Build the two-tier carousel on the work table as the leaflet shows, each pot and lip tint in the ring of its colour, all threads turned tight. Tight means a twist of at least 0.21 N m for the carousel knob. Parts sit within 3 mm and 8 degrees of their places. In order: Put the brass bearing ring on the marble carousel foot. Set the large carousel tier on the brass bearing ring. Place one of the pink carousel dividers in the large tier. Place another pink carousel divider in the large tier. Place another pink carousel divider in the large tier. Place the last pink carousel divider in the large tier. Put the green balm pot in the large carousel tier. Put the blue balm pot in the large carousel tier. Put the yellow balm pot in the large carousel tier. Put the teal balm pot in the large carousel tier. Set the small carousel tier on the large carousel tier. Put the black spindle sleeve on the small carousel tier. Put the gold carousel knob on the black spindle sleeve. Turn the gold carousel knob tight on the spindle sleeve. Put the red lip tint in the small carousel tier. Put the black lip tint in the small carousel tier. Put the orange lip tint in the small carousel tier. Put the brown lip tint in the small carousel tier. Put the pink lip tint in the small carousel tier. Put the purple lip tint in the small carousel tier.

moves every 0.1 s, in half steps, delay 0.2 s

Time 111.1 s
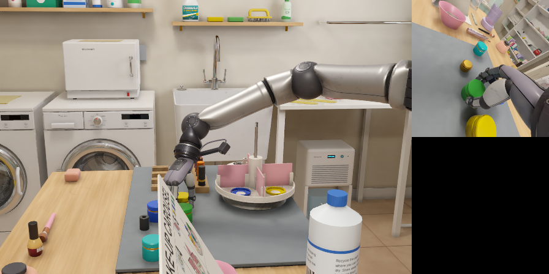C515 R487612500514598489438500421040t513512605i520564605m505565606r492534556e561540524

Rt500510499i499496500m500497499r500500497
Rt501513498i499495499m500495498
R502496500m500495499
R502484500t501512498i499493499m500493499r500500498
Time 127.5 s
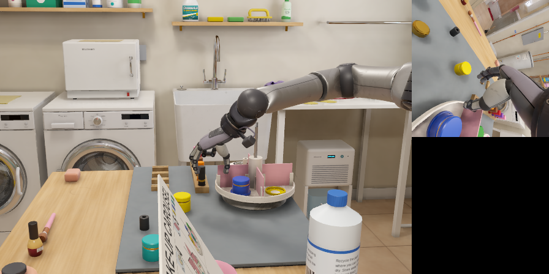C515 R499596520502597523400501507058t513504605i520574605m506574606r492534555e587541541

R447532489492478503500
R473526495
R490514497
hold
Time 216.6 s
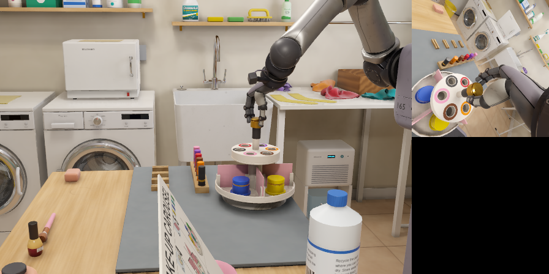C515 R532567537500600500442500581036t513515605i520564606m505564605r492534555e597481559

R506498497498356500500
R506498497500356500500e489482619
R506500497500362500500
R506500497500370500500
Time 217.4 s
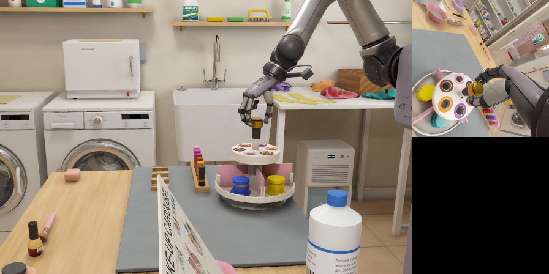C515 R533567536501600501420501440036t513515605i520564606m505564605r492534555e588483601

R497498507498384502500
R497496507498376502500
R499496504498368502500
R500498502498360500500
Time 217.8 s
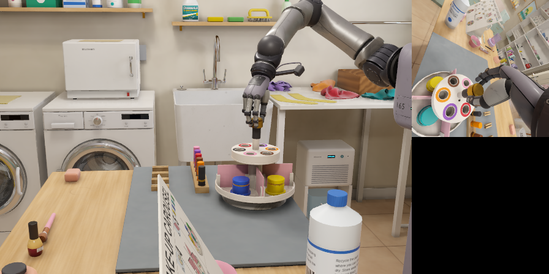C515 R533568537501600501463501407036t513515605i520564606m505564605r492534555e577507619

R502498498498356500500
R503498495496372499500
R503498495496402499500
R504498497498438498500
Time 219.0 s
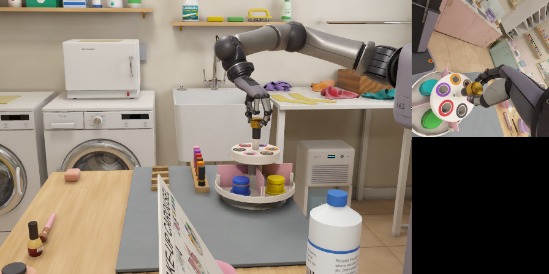C515 R533567537500600499566499425028t513518605i520558606m505558606r492534555e566518606

Rt501515496i499492498m500494498r500500499
Rt502526492i498488496m500490496r500500497
Rt503531489i498485495m499487495
R502498498502508500500i498484495
R504498497502520500500t502529489m499486495r500500498e507502519
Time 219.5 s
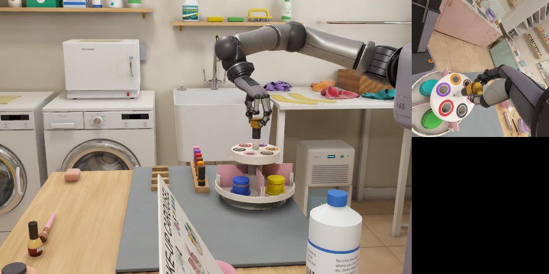C515 R533567537500600499566499425025t513521604i520557606m505558605r492534553e566518606

R502498498500550502500r500500498
R502498498500582502500r500500498
R502498500500608500500
R504498497498622500500t504529489r500500498
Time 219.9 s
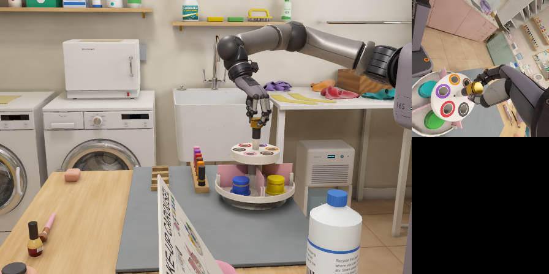C515 R533567537500600501548501413023t512521604i521557606m504557605r492534551e568517611

R502498498498626500500e552450555
R504498497496626501500
R503498495496624499500r500501498
R503498495496620499500
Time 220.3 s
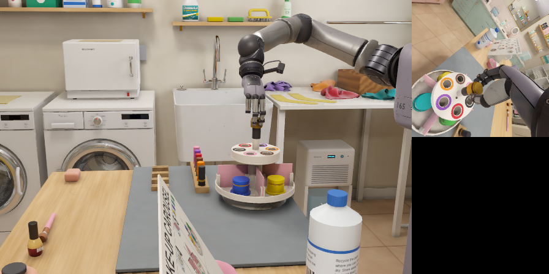C515 R533567537499600502483502401023t512521604i522557606m504557605r492534549e575509620

R503498495498616498500
R503498495498614500500
R502498498498612500500t507529488i496485494r500501499
R500496500498596500500
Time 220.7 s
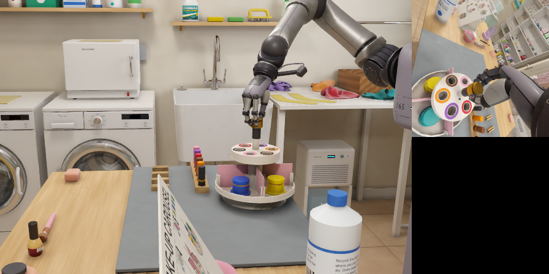C515 R533568537500600501427501432023t510521604i521556606m504557605r492535547e586487607

R500496500500574502500
R500496500500546502500
R500498500500526502500
R502498498t505522493i498486496m501490496r500501500
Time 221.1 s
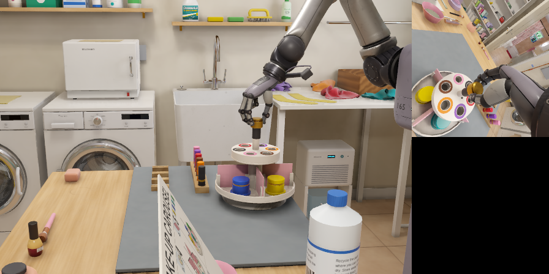C515 R533567537500600500404500471024t513521604i520557605m504557605r491536547e597475585

R502498498500504500500t504520493i498487496m501491496
hold
hold
R502496498500512500500
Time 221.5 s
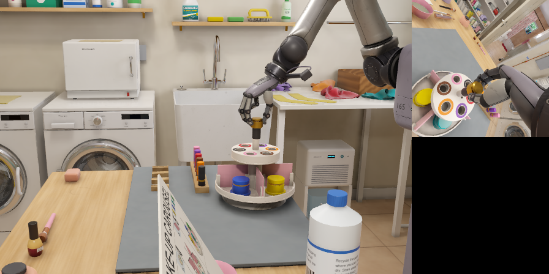C515 R533567537500600500403500474024t513521604i520558605m504557605r491536547e598475582

R504496497500528500500
R502496498502558500500
R502498498502586500500e517502423
R502498498500606500500t502521494
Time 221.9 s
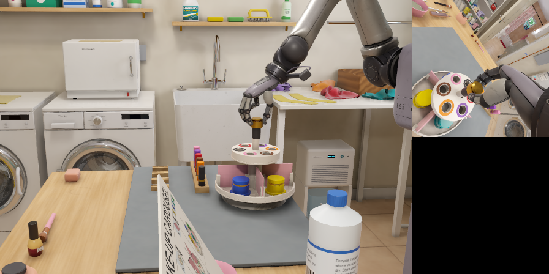C515 R533567537500600500401500487024t513521604i520557605m504557605r491537547e599475578

R502498498500612502500t502523493m501491497
R504496497500594502500t503526491i498486495m501490496e497520436
R504498499502568500500t504523493i498488497m501491497
R504498499500540500500t506526491i498486496m500489496
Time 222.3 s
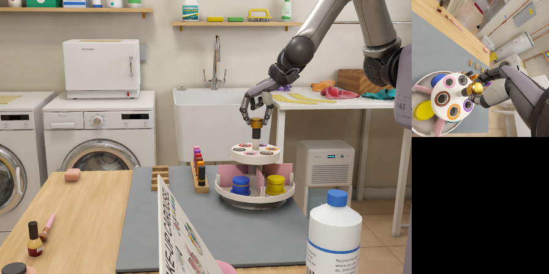C515 R533567537500600500409500543024t511521604i520557605m505558605r491537547e601477565

Rt507523493i498488496m500490496
Rt507525492i498486496m500488496
Rt508528490i497484495m500487495
Rt508529489m500486495
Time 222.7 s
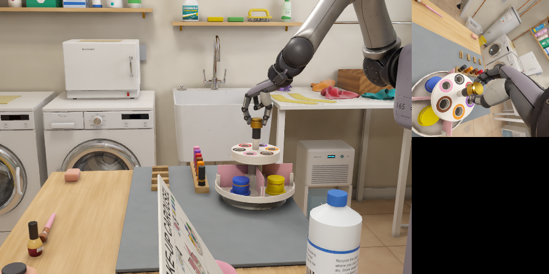C515 R533567537500600500418500557024t511521604i520557605m505558605r491537547e600478562

hold
R502498500500502500500m499486494
R502498500500512500500
R502498500500526500500
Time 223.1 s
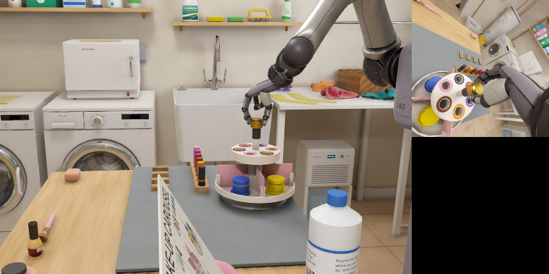C515 R533567537500600500418500558024t511521604i520557605m505558605r491537547e600478562

R502496500500546500500
R502496500500564500500
R502498500502574500500e475532465
R502498500502578500500e461536479
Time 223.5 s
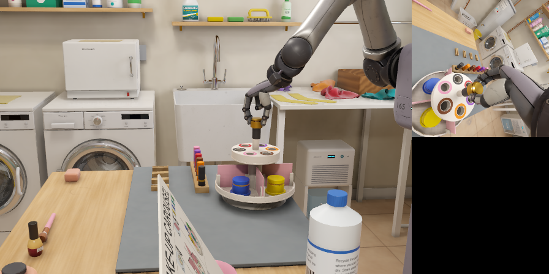C515 R533567537500600500431500573024t511521604i520557605m504557605r491537547e598480559

R502498500500568500500
R502498502500554500500
R504496501500534500500t510529489
hold
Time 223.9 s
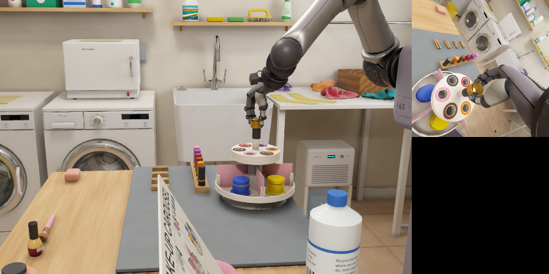C515 R532567537500600500463500593023t509521604i520556605m504558605r491537547e593485556

Rt512530488
R504496501500504500500
hold
hold
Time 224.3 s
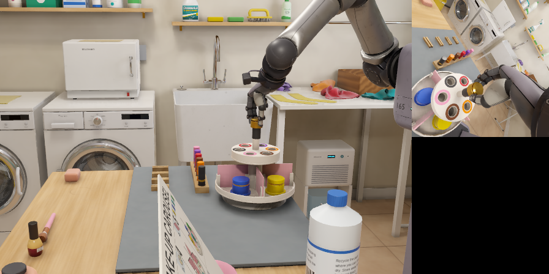C515 R532567537500600500470500595023t509521604i520556605m504558605r491537547e592486555

R504496499500514500500e490506499
R504496499500526500500
R502498500500536500500
R504498499500538500500t513530488i498484494
R504496499500528500500
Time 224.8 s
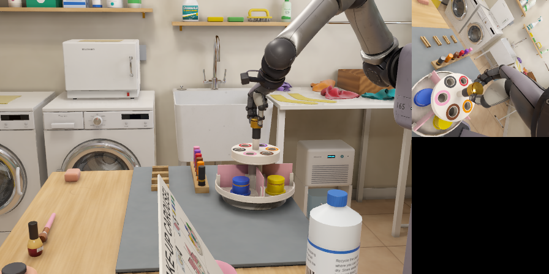C515 R532567537500600500477500597023t510521604i520556605m504558605r491537547e591488554

R504496499500518500500
hold
hold
hold
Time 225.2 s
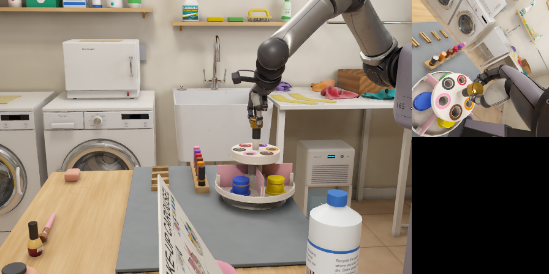C515 R532567537500600500491500600023t510521604i521555605m505558605r491537547e589490553

Rt514530487i496484494
hold
hold
hold
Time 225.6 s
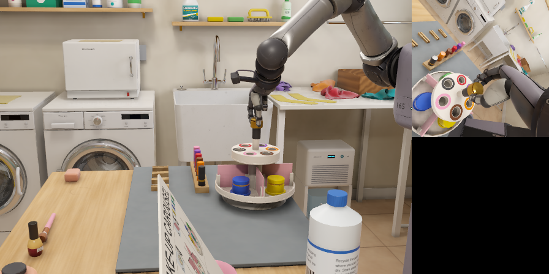C515 R532567537500600500492500600023t510521604i521555605m505558605r491537547e589490553

R504494499
hold
Rt514530487
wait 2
R504494499500498502500t508516496i498491498m500493498
R504494499500496502500t499500500i500499500m500499500
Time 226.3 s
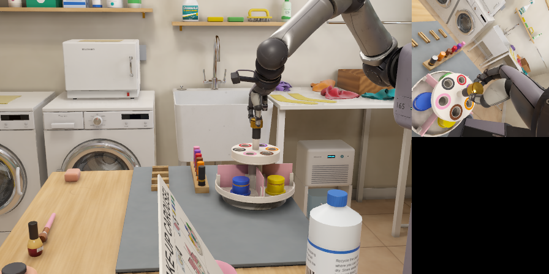C515 R532567537500600500492500600023t512521604i521556605m505558605r491537547e589490553

Rt499499500i500501500m500501500
R504494499500498500500t499498500i500502500m500502500
Rt500497499i500504499m500503499
R504496499t500492499i499508499m500508499r500499502
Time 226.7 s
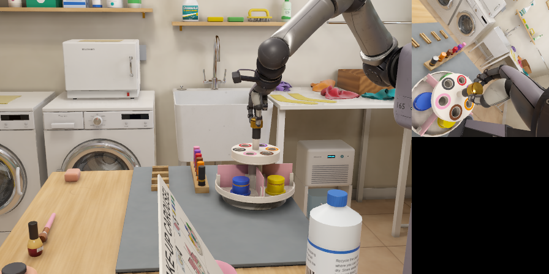C515 R532567537500600500490500599028t511519605i522558606m505560605r491537547e590489553

Rt501494500i499508500m500506500r500499504
Rt501497500i499505500m501502500r500499505
Ri499501500r500499505
Rr500499504
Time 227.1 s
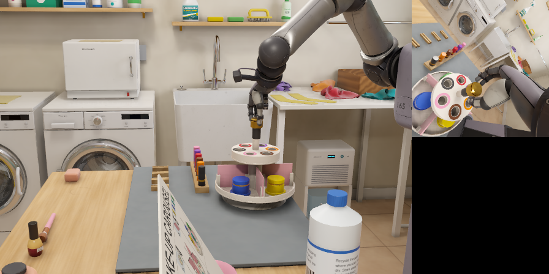C515 R533566537500600500489500599041t512513604i521565605m505566605r492535549e590489554

Rr500499504
hold
hold
hold
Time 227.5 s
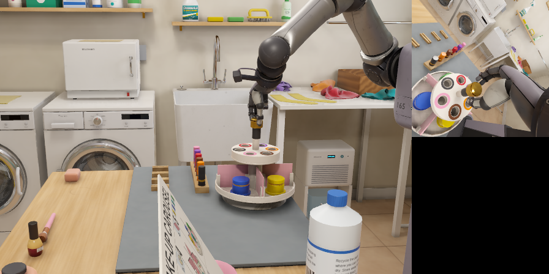C515 R533567537500600500489500599040t512513604i520566605m506565605r492534555e590489554

R502500500
hold
R500500500
R500500500
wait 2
R502482500
R502464502
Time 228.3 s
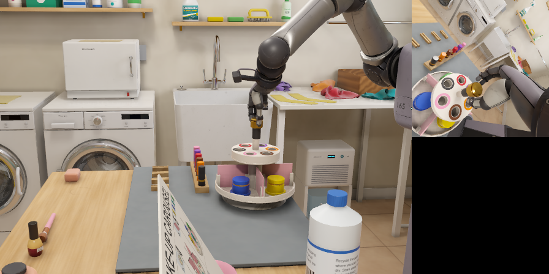C515 R532567537500600500489500599040t512513604i520566605m506565605r492534555e590489554

R497446507500496500500
R488442516500488500500t501504500i500496500m500497500e510478525
R473460534500476500500t501507500i500497500e503480536
R457486551500464500500t500503500e494484543
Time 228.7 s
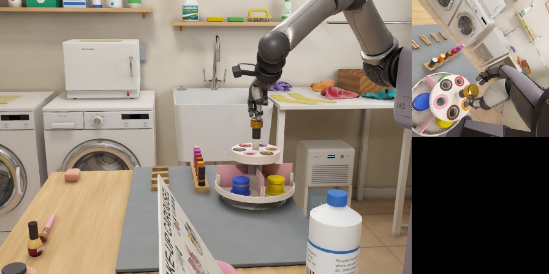C515 R532562538500600500488500599039t512513604i520565605m506565605r492534555e591487555

R446514564500456500500t501507499i500496499m500496499r500500499e486488546
R441534569500452502500t501516496i499491499m499492498r500500497e478494548
R439546569500450502500t500502500i500499500m500499500r500499500e475498548
R439554571500450502500t499494501i500502501m500502501r500500501e470504547
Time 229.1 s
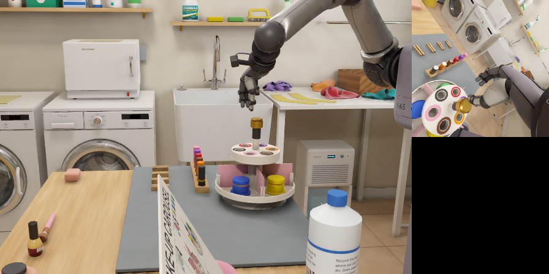C515 R524560547500600500467500594024t513523603i520559604m505559604r492534554e590484562

R439558571500450500500r500500502e466510547
R439562571500450500500e464516547
R439566571500450500500e462522548
R439570571500450502500e460528546
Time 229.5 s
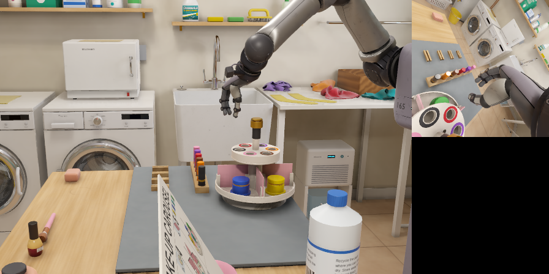C515 R514569558500600500442500582031t512518604i520561605m505561605r492534555e585486570

R439572571500450502500e458534546
R439574571500450502500e456540549
R441574569500450502500
R446574564500454500500
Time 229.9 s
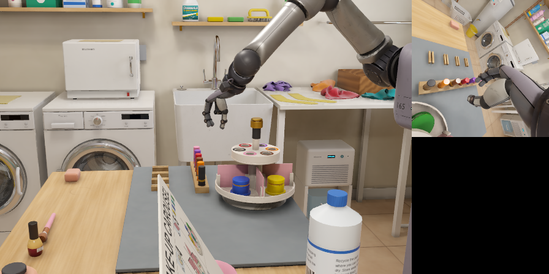C515 R505579569500600500424500565032t512517604i520561605m505561605r492534556e578491578

R461566550500466500500
R474554532500478502500
R486536516500488502500
hold
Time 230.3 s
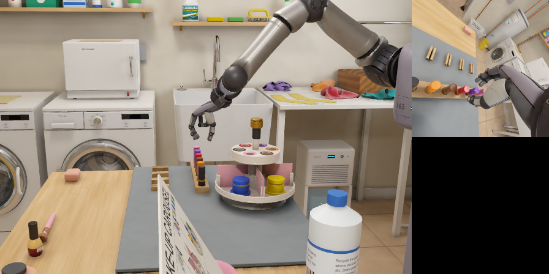C515 R496591578501600500411501546032t512517604i520561605m505561605r492534556e572498584

hold
hold
hold
hold
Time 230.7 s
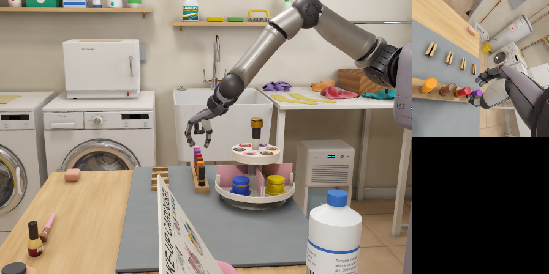C515 R495595580500600500409500542032t512517604i520561605m505561605r492534556e571500583

hold
hold
R504496497
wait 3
R502512498
R501526496
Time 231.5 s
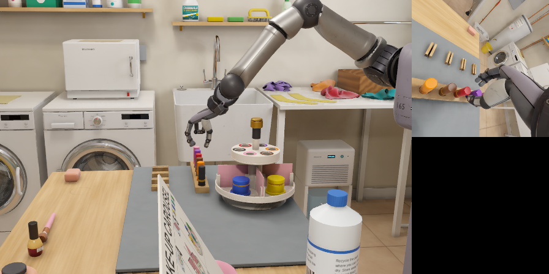C515 R495595580500600500410500543032t512517604i520561605m505561605r492534556e571500583

R501538496t501505500i500498500m500498500r500500499
R502542498t500503500i500497500m500497500r500499500
R502540498t501503500i500499500m500499500r500499500e486526488
R502532500t501506499i500496499m500497499r500500499
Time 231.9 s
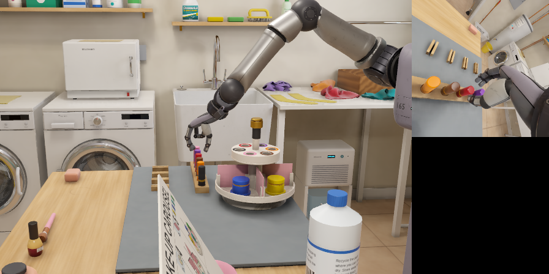C515 R495601579500600500410500543027t513520604i520559605m505559605r492534555e569503581

R502518500t500501500i500499500m500500501r500501500
Rt500504500i500497500m500498500r500501499
Rt499499501i500500501m500499501r500500501
Rt500502500i500499500m500498500
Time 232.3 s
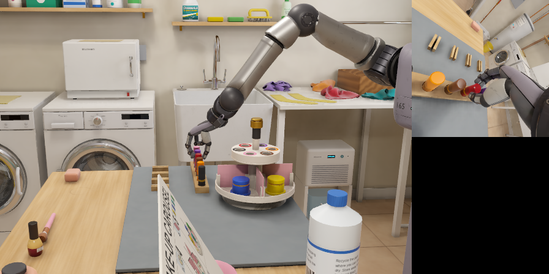C515 R495604579500600500410500543022t513523604i520557605m505558605r492534555e568506580

Rt500501500i500497500m500497500
Rt500504500i500494500m500495500
Rm500495500
R502498498t500504500i500494500m500495500
Rt500501500i500498500m500499500
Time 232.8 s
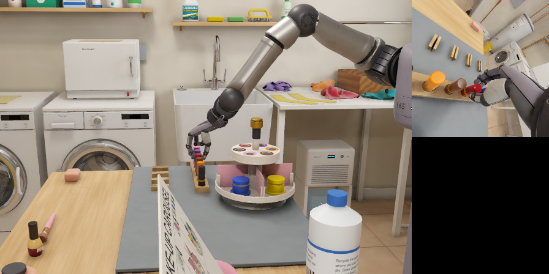C515 R495604579500600500410500543017t513525604i520554606m505554605r492534556e568506580

Rt500505499i499497499m500498499r500500499
Rt501510497i499495498m500497498r500500498
Rt501513496i499494498m500495498r500500497
R504490499
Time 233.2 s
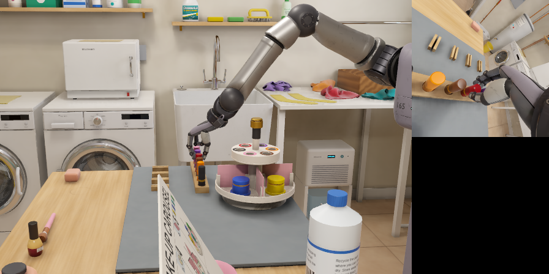C515 R495604579500600500410500543015t512525605i520552606m505552605r492534555e567506580

R504480497i499493498m500494498r500500498
R502466498r500500498
R502452498r500500498
R504436497500498500500
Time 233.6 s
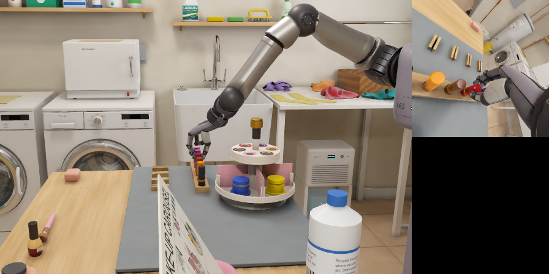C515 R495603579500600500410500543013t512526604i520552606m506552605r492534552e568504580

R507418493500494500500r500500498
R518400485500484500500
R527388474500472502500e551432549
R535392465500462502500t502512497r500501498
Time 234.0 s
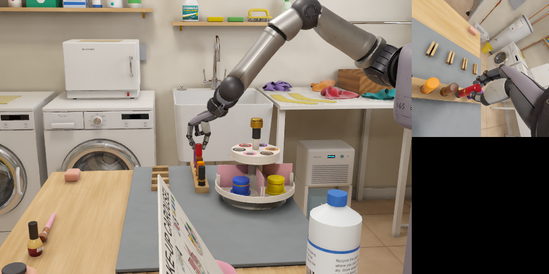C515 R495590578500600500408500540013t512526604i520551606m506552605r492534550e572497584

R540406458500454502500
R544424455500452500500
R544440453502450500500
R544452453502450500500m499495498r500501499
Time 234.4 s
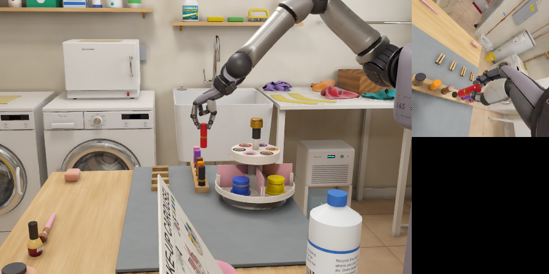C515 R501575573499600500402499518013t513526605i520552606m506552605r492535548e581487593

R544460453500450500500
R544468453500450500500
R544474453500450500500
R546478453500448500500e511512563
